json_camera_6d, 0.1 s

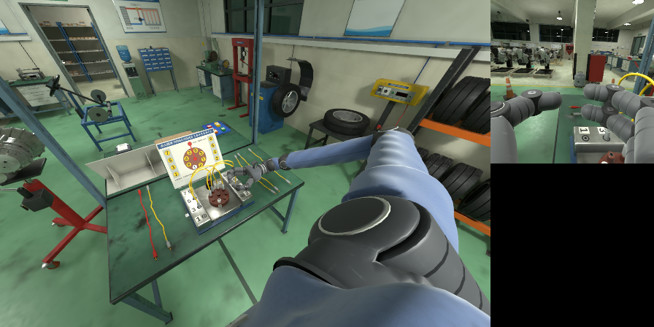R -75 100 835, -85 35 -39, -53 -53 66, 26, tips 0 -25 159, 15 23 160, -15 23 160. Base. Head -40 39. Camera 1734, 0 -77 -64
{"arm": {"position": [-0.075, 0.100, 0.835], "rotation": [-0.024, -0.768, -0.640, -0.527, -0.534, 0.661], "gripper": 0.026, "thumb": [0.000, -0.025, 0.159], "index": [0.015, 0.023, 0.160], "middle": [-0.015, 0.023, 0.160]}, "base": [0.000, 0.000, 0.000], "head": [-0.698, 0.689]}

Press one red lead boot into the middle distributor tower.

{"arm": {"position": [-0.074, 0.100, 0.836], "rotation": [-0.024, -0.769, -0.639, -0.526, -0.534, 0.662], "gripper": 0.026, "thumb": [0.000, -0.026, 0.159], "index": [0.015, 0.023, 0.160], "middle": [-0.015, 0.023, 0.161]}, "base": [-0.041, 0.020, 0.043], "head": [-0.696, 0.690]}
